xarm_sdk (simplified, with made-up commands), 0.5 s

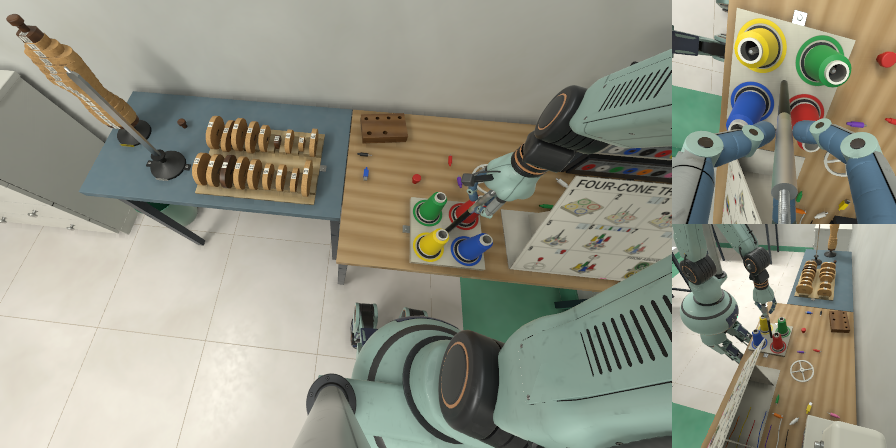R 323 -86 215, 0 0 -100, 96 -28 0, 19, tips 0 -17 146, 15 9 147, -15 9 147. Base. Camera 29 216 740, 36 4 -93, 11 -99 0
arm.set_servo_cartesian([323.2, -85.6, 215.1, -179.8, -0.1, 73.6])
arm.set_gripper_position(112)
arm.move_thumb(0.0, -17.2, 146.3)
arm.move_index(15.0, 8.6, 147.0)
arm.move_middle(-15.2, 9.0, 146.9)
base.move(0.0, 0.0, 0.0)

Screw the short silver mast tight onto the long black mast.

arm.set_servo_cartesian([323.3, -85.7, 214.2, -180.0, -0.3, 120.2])
arm.set_gripper_position(52)
arm.move_thumb(0.0, -13.2, 147.3)
arm.move_index(10.0, 5.6, 147.0)
arm.move_middle(-10.2, 6.0, 146.9)
base.move(0.1, 0.0, 0.0)
